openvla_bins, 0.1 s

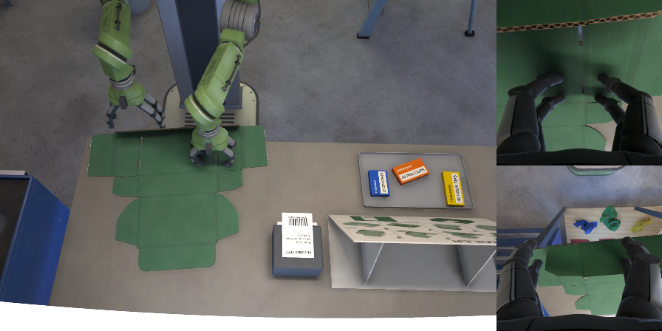R -325 -132 1220, 1 56 83, 100 1 -2, 126, tips 18 -72 147, 18 72 146, -18 77 144, -18 -71 146. L -99 -23 1203, 1 46 89, 100 2 -2, 50, tips 19 35 145, 18 -31 144, -18 -32 145, -18 34 145. Base. Camera 1898, 0 -45 -89

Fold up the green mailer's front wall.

128 132 128 135 128 128 255 128 128 128 128 128 128 128 127 129 128 128 128 128 128 128 128 128 128 128 128 128 128 128 128 128 128 128 128 128 128 128 128 128 128
